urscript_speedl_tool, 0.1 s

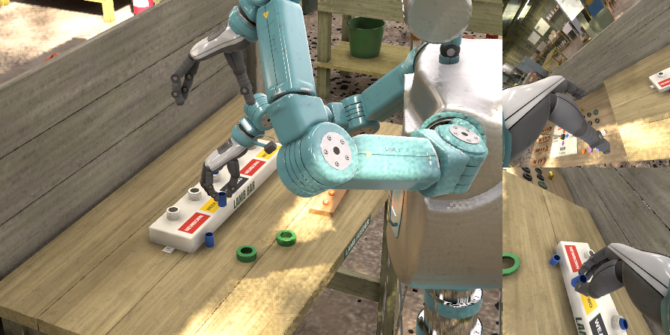R -93 989 1661, 0 100 0, -98 0 -20, 15, tips 15 32 125, 24 63 126, 7 62 125. L -74 557 1254, 0 100 0, 99 0 -16, 96, tips 15 12 123, 21 -106 124, 4 -106 125. Base. Camera 1087, -1 48 87, 100 2 0

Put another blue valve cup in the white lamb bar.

speedl(in_tool([0.003, 0.230, -0.060, -0.02, -0.06, 0.33]), a=5) # right
rq_move(254) # right
set_thumb([0.000, 0.000, 0.000]) # right
set_index([0.000, 0.000, 0.000]) # right
set_middle([0.000, 0.000, 0.000]) # right
speedl(in_tool([0.000, 0.000, 0.000, 0.00, 0.00, 0.00]), a=5) # left
rq_move(0) # left
set_thumb([0.000, 0.000, 0.000]) # left
set_index([0.000, 0.000, 0.000]) # left
set_middle([0.000, 0.000, 0.000]) # left
set_base([0.000, 0.000, 0.00])
